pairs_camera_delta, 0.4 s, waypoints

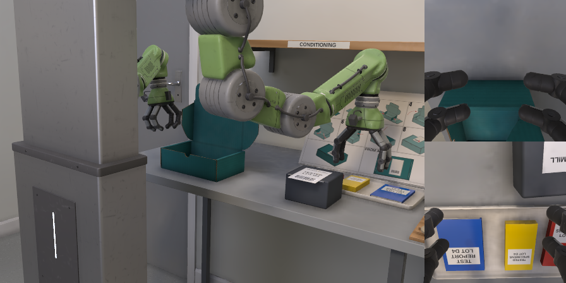R 401 53 1176, -3 97 22, -77 -16 61, 104, tips 19 -60 146, 18 60 147, -18 60 147, -18 -60 147. L -168 -40 1537, 12 99 11, 63 -16 76, 49, tips 18 33 131, 18 -33 131, -18 -32 131, -18 32 132. Base. Camera 1211, 2 -98 -22

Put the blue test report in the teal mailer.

R: position x=+87 y=+3 z=-6 rotation rx=+0.2 ry=+0.6 rz=-0.2 thumb thumb_x=+0 thumb_y=+0 thumb_z=+0 index index_x=+0 index_y=+0 index_z=+0 middle middle_x=+0 middle_y=-1 middle_z=+0 ring ring_x=+0 ring_y=+0 ring_z=+0 | L: position x=+0 y=+0 z=-1 grip=-1 index index_x=+0 index_y=+0 index_z=+0 middle middle_x=+0 middle_y=+0 middle_z=+0 ring ring_x=+0 ring_y=-1 ring_z=+0 | base forward=+0 left=+0 turn_left=+0.0
